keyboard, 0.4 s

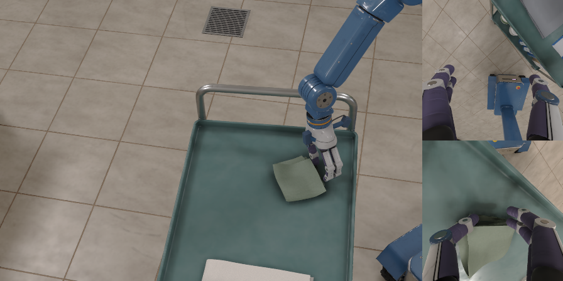R 178 1425 1084, 8 98 -18, 45 -20 -87, 49, tips 0 -33 145, 12 32 147, -12 32 147. L 349 1436 606, 0 100 0, -53 0 85, 126, tips 0 75 145, 12 -74 147, -12 -74 147. Camera 2261, -6 77 64, 100 7 0

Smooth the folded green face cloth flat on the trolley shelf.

R> a1 f7 s1 e3
